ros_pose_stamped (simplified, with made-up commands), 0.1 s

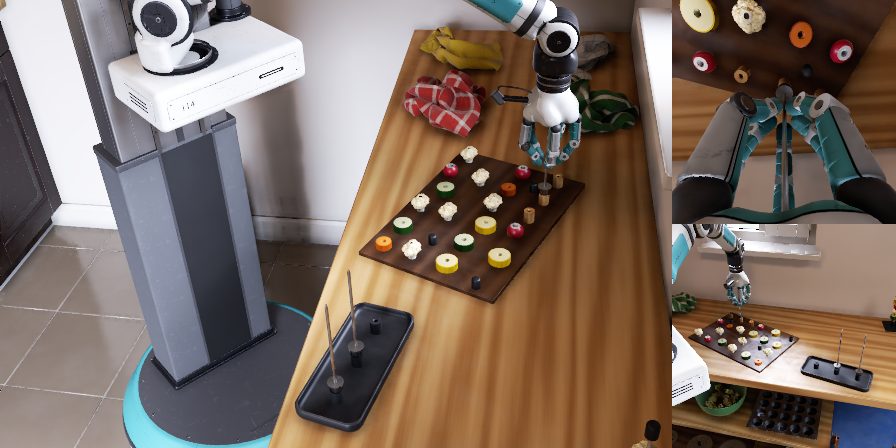R 567 473 937, -1 -1 -100, 34 94 -1, 16, tips 0 -17 147, 15 -5 147, 10 13 147, -9 13 146, -15 -5 147. Base. Camera 1431 -606 1797, -67 45 -59, 61 79 -8
pose: {position: {x: 0.5673, y: 0.4730, z: 0.9365}, orientation: {x: -0.172, y: -0.985, z: 0.003, w: 0.003}}
gripper: {position: 0.0163}
thumb: {thumb_x: 0.0000, thumb_y: -0.0165, thumb_z: 0.1467}
index: {index_x: 0.0155, index_y: -0.0051, index_z: 0.1467}
middle: {middle_x: 0.0095, middle_y: 0.0130, middle_z: 0.1467}
ring: {ring_x: -0.0092, ring_y: 0.0129, ring_z: 0.1465}
little: {little_x: -0.0149, little_y: -0.0053, little_z: 0.1466}
base: {forward: 0.0000, left: 0.0000, turn_left: 0.000}

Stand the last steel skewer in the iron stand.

pose: {position: {x: 0.5672, y: 0.4732, z: 0.9368}, orientation: {x: -0.172, y: -0.985, z: 0.003, w: 0.002}}
gripper: {position: 0.0142}
thumb: {thumb_x: 0.0000, thumb_y: -0.0145, thumb_z: 0.1467}
index: {index_x: 0.0135, index_y: -0.0041, index_z: 0.1467}
middle: {middle_x: 0.0085, middle_y: 0.0110, middle_z: 0.1467}
ring: {ring_x: -0.0082, ring_y: 0.0119, ring_z: 0.1465}
little: {little_x: -0.0139, little_y: -0.0043, little_z: 0.1466}
base: {forward: -0.0001, left: -0.0002, turn_left: 0.000}
